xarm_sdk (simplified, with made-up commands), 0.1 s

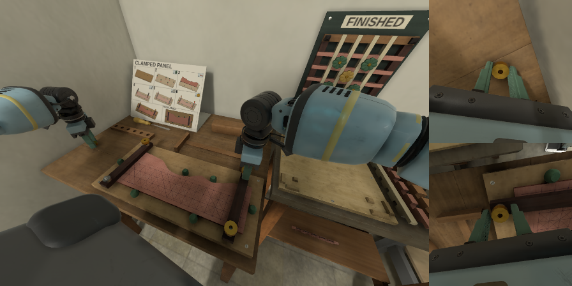R 511 86 869, 0 1 -100, -98 -21 0, 38. L 375 736 815, -1 0 -100, 55 84 0, 29. Base. Head 29 41. Camera 215 40 1230, 66 36 -66, 48 -88 0
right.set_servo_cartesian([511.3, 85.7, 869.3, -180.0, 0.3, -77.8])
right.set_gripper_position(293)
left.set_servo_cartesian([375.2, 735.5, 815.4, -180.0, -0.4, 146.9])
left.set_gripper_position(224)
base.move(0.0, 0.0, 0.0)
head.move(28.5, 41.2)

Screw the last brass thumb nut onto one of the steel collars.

right.set_servo_cartesian([510.6, 85.9, 874.3, -180.0, 0.3, -77.3])
left.set_servo_cartesian([374.9, 734.8, 822.3, -180.0, -0.4, 147.4])
left.set_gripper_position(0)
base.move(0.0, 0.2, 0.0)
